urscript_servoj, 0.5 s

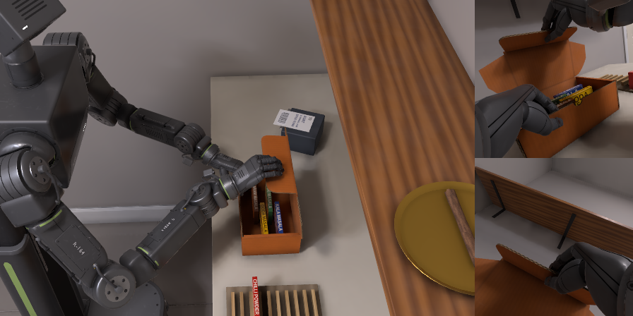R joints 24 17 -49 97 -79 -29 109, 586 25 231, 84 42 -33, 36 2 93, 0, tips 13 32 104, 18 43 105, 4 45 104, -10 45 104, -23 47 91. L joints 2 27 -27 109 22 -31 33, 493 80 68, 28 -53 -80, -92 8 -37, 0, tips 13 -33 104, 18 -45 106, 3 -43 104, -10 -38 103, -23 -40 92. Torso joints 801. Base. Camera 499 -944 1230, -1 71 -71, 100 0 -1
servoj([0.4163, 0.2892, -0.8604, 1.6907, -1.3778, -0.5056, 1.9032]) # right
rq_move(255) # right
set_thumb([0.013, 0.032, 0.104]) # right
set_index([0.018, 0.043, 0.105]) # right
set_middle([0.004, 0.045, 0.104]) # right
set_ring([-0.010, 0.045, 0.104]) # right
set_little([-0.023, 0.047, 0.091]) # right
servoj([0.0271, 0.4670, -0.4754, 1.8947, 0.3865, -0.5416, 0.5816]) # left
rq_move(255) # left
set_thumb([0.013, -0.033, 0.104]) # left
set_index([0.018, -0.045, 0.106]) # left
set_middle([0.003, -0.043, 0.104]) # left
set_ring([-0.010, -0.038, 0.103]) # left
set_little([-0.023, -0.040, 0.092]) # left
set_torso([0.801])
set_base([0.000, 0.000, 0.0000])

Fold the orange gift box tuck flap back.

servoj([0.3810, 0.2979, -0.8641, 1.7228, -1.2667, -0.5163, 1.8071]) # right
rq_move(236) # right
set_thumb([0.013, 0.028, 0.104]) # right
set_index([0.018, 0.047, 0.105]) # right
set_middle([0.004, 0.049, 0.105]) # right
set_ring([-0.010, 0.049, 0.103]) # right
set_little([-0.023, 0.050, 0.091]) # right
servoj([0.0282, 0.4676, -0.4755, 1.8945, 0.3877, -0.5418, 0.5816]) # left
set_thumb([0.012, -0.046, 0.099]) # left
set_index([0.017, -0.035, 0.102]) # left
set_middle([0.003, -0.041, 0.104]) # left
set_ring([-0.010, -0.036, 0.101]) # left
set_base([0.000, 0.000, 0.0006])
